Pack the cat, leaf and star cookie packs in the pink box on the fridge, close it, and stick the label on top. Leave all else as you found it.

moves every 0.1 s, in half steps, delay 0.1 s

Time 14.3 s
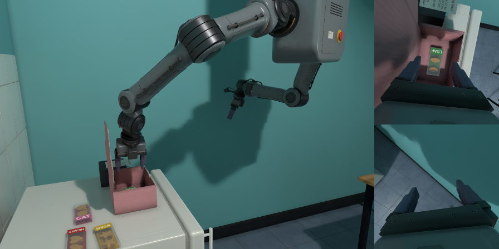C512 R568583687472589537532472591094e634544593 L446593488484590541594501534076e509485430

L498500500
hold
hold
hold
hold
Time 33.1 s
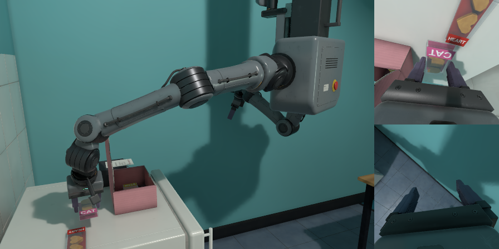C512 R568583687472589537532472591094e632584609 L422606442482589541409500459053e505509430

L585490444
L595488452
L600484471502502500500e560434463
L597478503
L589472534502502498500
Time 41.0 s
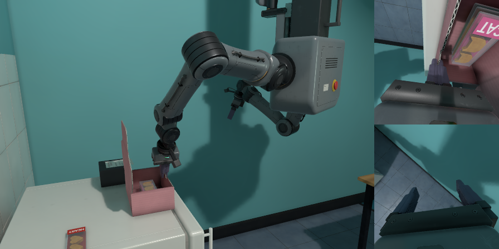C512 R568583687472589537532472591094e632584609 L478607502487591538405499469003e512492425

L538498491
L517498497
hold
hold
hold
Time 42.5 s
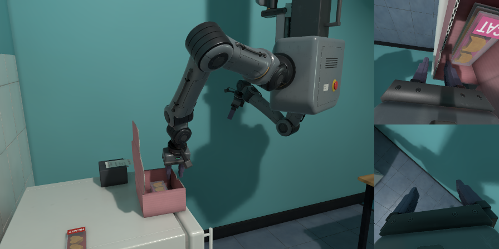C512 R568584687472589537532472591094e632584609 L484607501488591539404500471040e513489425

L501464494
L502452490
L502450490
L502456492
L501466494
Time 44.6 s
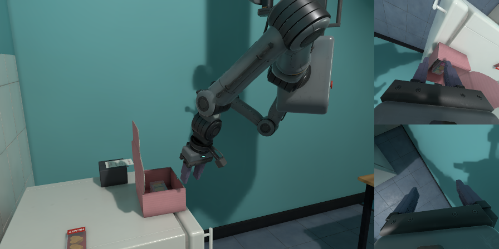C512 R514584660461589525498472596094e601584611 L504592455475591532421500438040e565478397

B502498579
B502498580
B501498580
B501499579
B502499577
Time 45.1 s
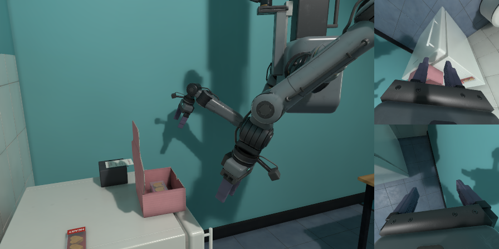C512 R478584624455589512469472591094e576584603 L531592425466591523444500417040e606478389

B502498574
B501498570
B501498565
B501498559
B501499552
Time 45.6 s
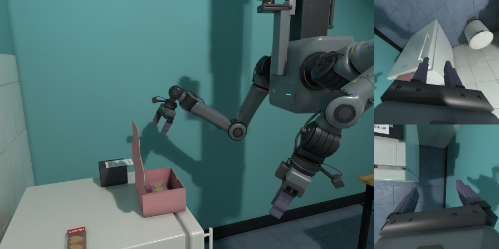C512 R458584589454589501448472581094e560584594 L557592409462591514465500406040e636478391

B501499545
B501499537
B500499529
B500500520
B500500511
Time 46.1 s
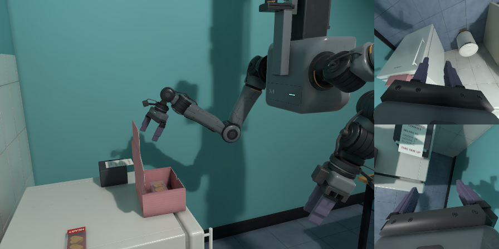C512 R451583566454589494437472572094e550584585 L575592402460591508479500402040e658478397

hold
hold
hold
hold
hold
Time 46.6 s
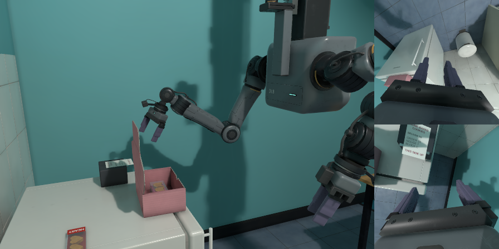C512 R450583564454589493436472572094e549584583 L577592402460591508480500402040e660478398

R500500500500500500460 L479498502492520498500
R500500500500500500460 L455496503483540495500
R498500500500500500460 L425490507477554493500
L405486514475562493500
L402480519476566495500
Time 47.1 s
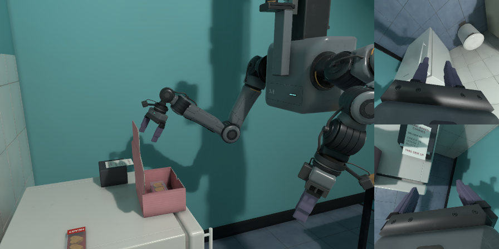C512 R450584564454589493436472572087e549584583 L565591403466594507450489414040e654485392

R500498502500500500460 L408476520478566496500
L418476522480564496500e406650481
R500500500 L422476525482564496500e393608493
L432476523484558497500e401546496
L449480520486548499500e423498497
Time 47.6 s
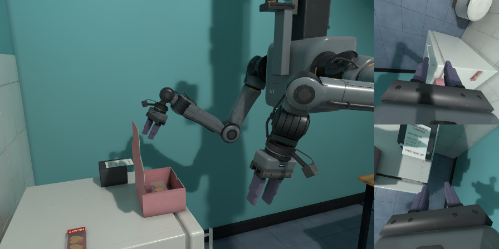C512 R450583564454589493436472571040e549584584 L540584410474596509408479467040e627522385

L458482516488542500500e442476496
L458482518488544498500e441470498
L447476522488556500500e430462502
L438470526488566500500e419460508
L435468528486570499500e416454514
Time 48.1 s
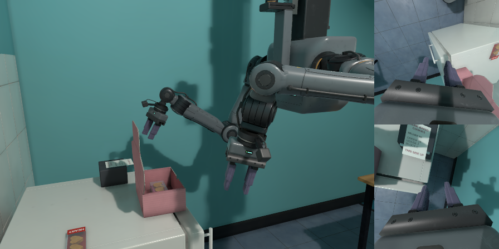C512 R450583564454589493436472572040e549584584 L528578415479597509403478512040e612515385

Re500502498 L437470528487570502500e423448517
L440470527489570502500e430446523
L440470527489572502500e431438529
L440472527489572504500e434436534
L440472525491570504500e439432539
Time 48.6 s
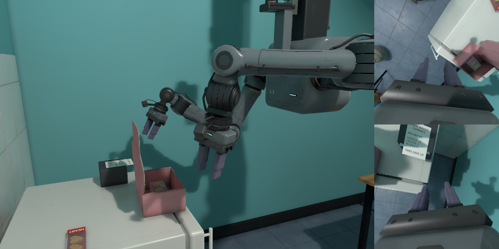C512 R450583564454589493436472572040e549584583 L509569423485598511438482577040e588497392

L440474525491570502500e440428547
L440476523491572504500e440430555
L438476522493572505500e444446556
L439478520495572505500e444466556
L439480520495572505500
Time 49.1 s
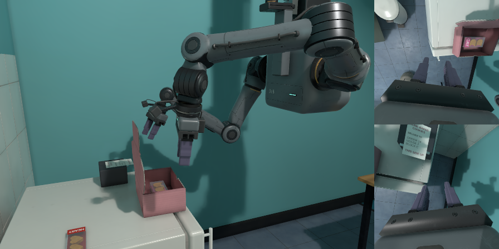C512 R450584564454589493436472572040e549584583 L492563430490599513502488599040e572481407

L439484520495572505500
L439488520495572507500
L441494521496572507500
L443498519496572507500
L445506520496570507500
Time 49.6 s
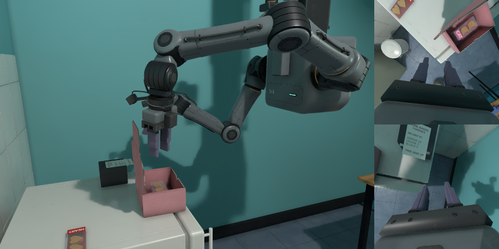C512 R450584564454589493436472572040e549584583 L476560435493599515565493576040e556479426

L451514521498570510500e454526564
L462520519498566510500e463532552
L476520516499552506500
L485516511499534504500
L493510505499516504500
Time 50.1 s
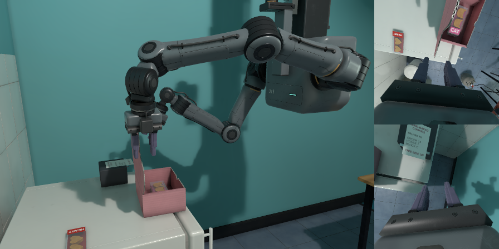C512 R450584564454589493436472571040e549584583 L467564440495598517595499532040e547485440

L498502500500504502500
hold
hold
hold
R495496495502496502500
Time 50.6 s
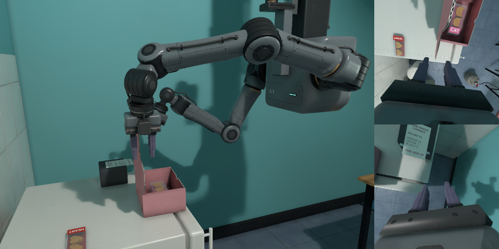C512 R450584564454589493436472572040e549584583 L466564440495598517595500530040e547485440

R486490487505490507500
R476484475510484512500
R467476463515478517500
R457468451518470522500
R452458435523462529500
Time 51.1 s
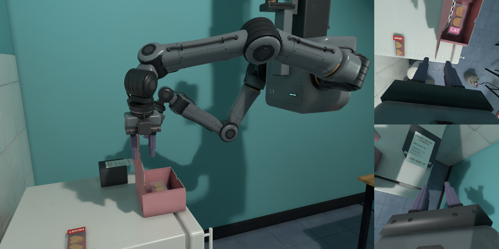C512 R444579558446584494430459558040e547583583 L466564440495598517595500530040e547485440

R449452420526454534500
R447446406531448537500
R451440388536444542500
R458438373540438547500
R469442361543432549500e460470496
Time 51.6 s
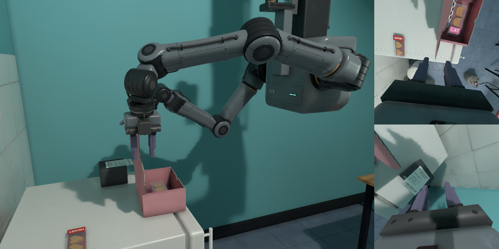C512 R429563528423561483438422499040e534575584 L466564440495598517595500530040e547485440

R483448350549426553500
R501458341552422555500
R517474342552420557500e456458505
R535498348554416556500e455452509
R550524363556414554500e457448510
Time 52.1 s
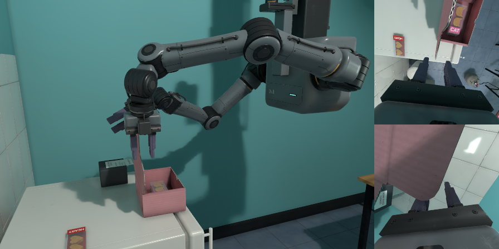C512 R429554490421538453498421439040e525566584 L466564440495598517595500530040e547485440

R562548384557414552500e459446512
R568572414557414550500e458444514
R571614449558414544500e462444517
R576662485560414538500e470450518
R566632517549418532500e471442515
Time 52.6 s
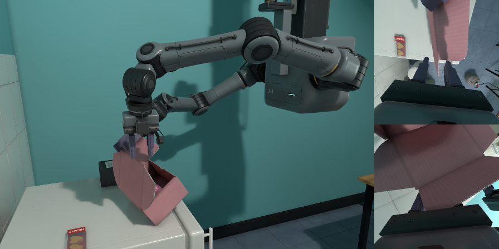C512 R445571467456545422577474442040e513550587 L466565440495598517595500530040e547485440

R550606545545424521500e470432508
R544594558544436505500e470426488
R545608570550450494500e474428466
R541612580556460493500e478428447
R501458474483508503500e503510505
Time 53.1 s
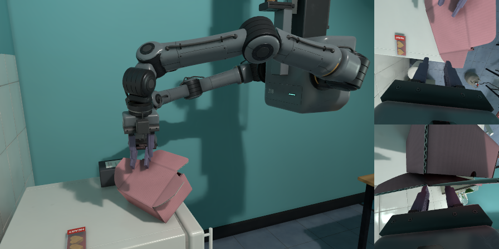C512 R457593479499571429599492491040e504531587 L466565440495598517595500530040e547485439

hold
hold
hold
hold
R500490508
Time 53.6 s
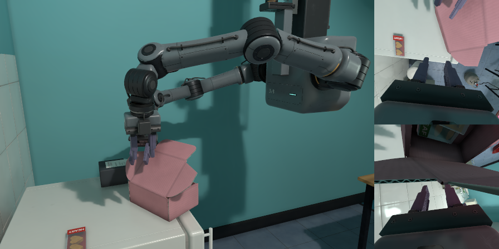C512 R456582472492561421599494486040e505532588 L466564440495598517595500530040e547485440

R502480523
R503472537
R505468544
R505462548
R504462550
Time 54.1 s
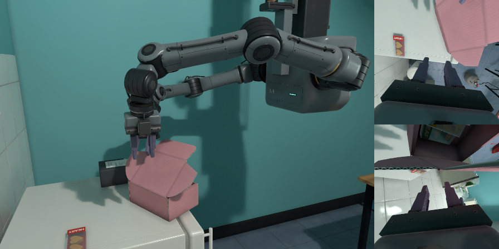C512 R457574482492561421599494485040e505529599 L466564440495598517595500530040e547485440

R503466545
R503474535
R502486519
R501496506
hold
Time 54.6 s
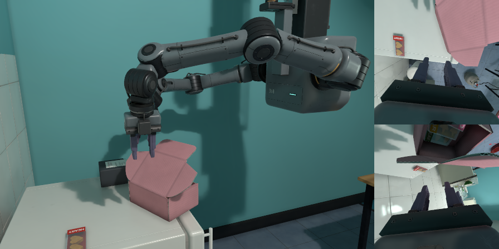C512 R458568490492561421599494485040e506527606 L466564440495598517595500530040e547485440

hold
hold
hold
R500500498
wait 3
R497500504505490517500 L524504505484496497500
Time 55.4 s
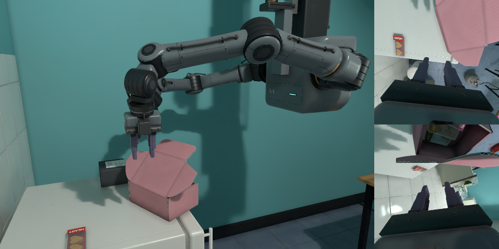C512 R458568490492561421599494486040e506527606 L466564440495598517595500530040e547485440

R495500507510480533500 L549508510466492497500
R493500513515476540500 L562510518460490504500
R490502518516474544500 L565512523463488511500
R489502526515472548500 L568510526466486518500
R487504534518470551500 L575510531468486526500
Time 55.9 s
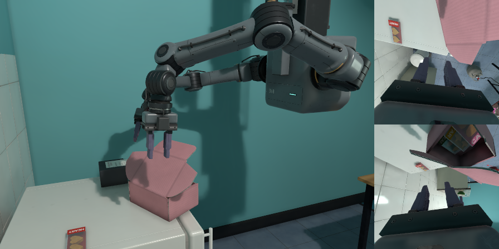C512 R456568492487565425597523504040e505523607 L479567443492599489592512536040e554476433

R486504538520466555500e503472525 L580512536471488533500
R487508544522464555500e506470532 L585510535478488538500
R490512551524464556500 L585508535484490542500
R491518553524464556500 L587512534487492542500
R491520543520468551500 L571516531491494543500e478488547
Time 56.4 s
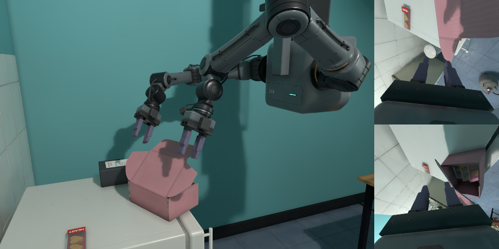C512 R453570505474570433562565544040e508515618 L503569453460584463575553540040e560469428

R493520525518474542500 L537526520496496540500e465490571
R496516507513482529500 L508526510498498530500e465500571
R498508500505492513500 L499516504499498514500e480504539
hold
L500500498500500500500
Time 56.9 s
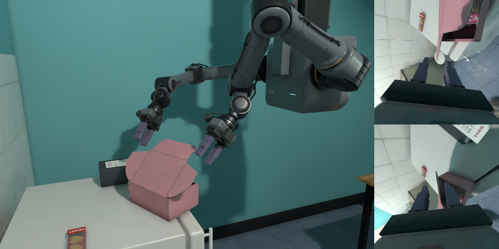C512 R451574510466569437533572561040e509515620 L510574457441569459557572540040e554468441

hold
L500500500
R497506495498498500490 L494506499500500500490
R489520485495494497500 L483520495500500502500
R487532475495494495500 L471532492497500504500
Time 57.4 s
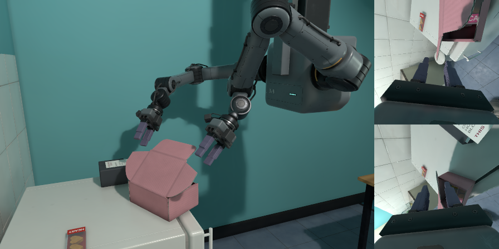C512 R451575509467569435533573560040e509516619 L509575457440569459557572540040e553470441

R490532467496496497500 L465532491
R496530467 L466530495
R500528467 L469528494
R499522473 L474522497
L486510497
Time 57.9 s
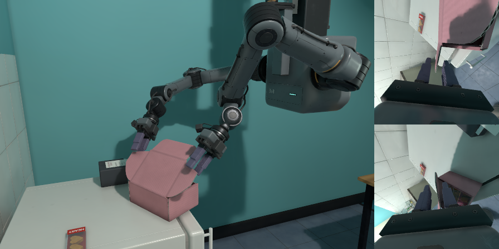C512 R449583501470568433533573559030e506520612 L501583455440568458556574539030e550476441

R500502498
hold
hold
L500500500
R500500500500500500470 L500500500500500500470
hold
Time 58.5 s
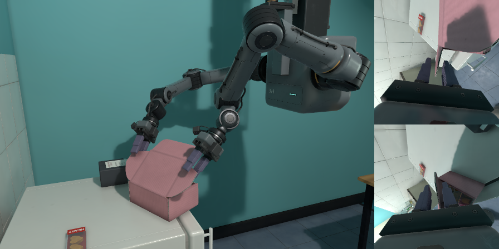C512 R449584500470568433533573559030e506521610 L499584455439568458556574539030e550478441

hold
hold
hold
hold
hold
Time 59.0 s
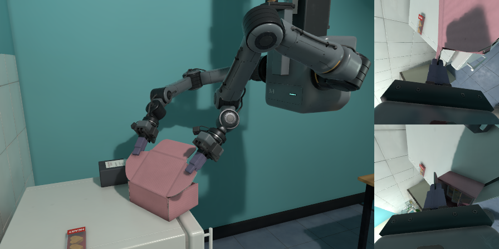C512 R449584500470568433533573559002e506521610 L499585455439568458556573539002e550478441

R499498504502510492500 L491498494507502497500e513502468
R500494510505520485500 L480496488517504497500e534506421
R502494511504528480500 L475494483521504496500e544518405
R504496511500532478500 L475496483521502496500e544526413
R507498516500534480500 L474496487521500498500e539534426
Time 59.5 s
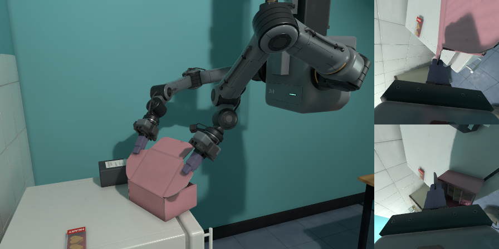C512 R449584501468572439548568555002e506520609 L496584452440573467558568544002e556479427

R507498514498534481500 L474496489518498500500e535536440
R508498512496534481500 L473498491518496500500e529526455
R508500510496534479500 L475498491519494498500
R509498508494534478500 L475496493519492496500
R509498508494534480500 L475496495519492496500
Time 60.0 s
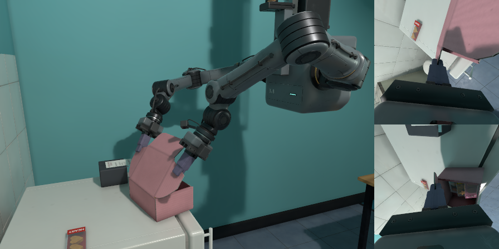C512 R451583505463578449575557534002e505520609 L489583449442579481559557557002e565487411

R509498506494536480500 L478498496519490496500
R509498504494536480500 L478498496519488496500
R509496504494536480500 L478498498517486495500
R510496502494536480500e495496483 L480498500518484493500
R510496500493536482500e495494483 L481498502518484493500
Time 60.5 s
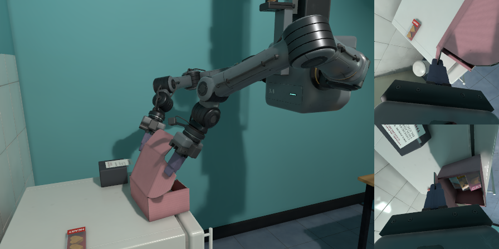C512 R453583507462583459591541498002e505521605 L482582448447585491554541573002e567489409

R510496500493536484500 L483498503516482493500
R511498498493536484500 L485498503516480493500
R509498496493538482500 L485498503516478491500
R507496493493538482500 L485496505516474491500
R505496493493538484500 L488496508514472493500
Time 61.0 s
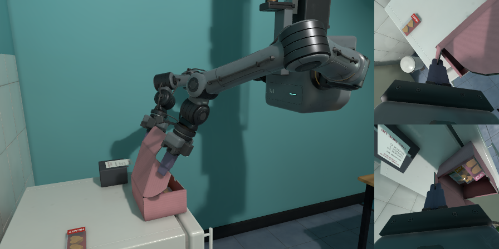C512 R456582507463587468590525463002e503521599 L477581449454589496541525588002e564491411

R505496493495534487500 L490498508512474492500
R505496493496528489500 L493498507511478494500
R503498495497518495500 L495498503507486495500
hold
R500500500498500500500
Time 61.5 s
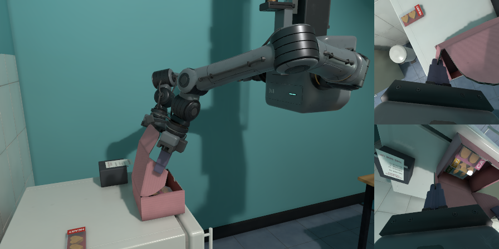C512 R457581506464589474580515442002e503521594 L475581450459591496525515596002e561492414

hold
hold
L500502500500500500522
hold
hold
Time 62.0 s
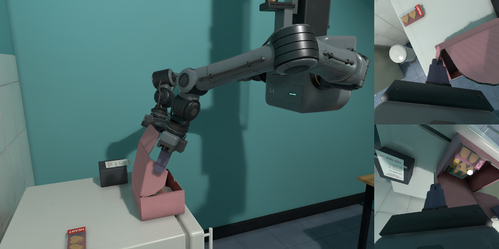C512 R457581506464589474580515441002e503521594 L475581450459591496525515596002e561492414

hold
hold
hold
L500498500
L506482501
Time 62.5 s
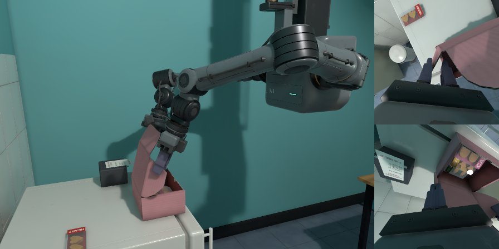C512 R457581506464589474580515442002e503521594 L475581450459591496525515596024e561492414

L512460502
L522444502
L532440504500504500500
L540466516498522498500e525472485
L542504533495542497500
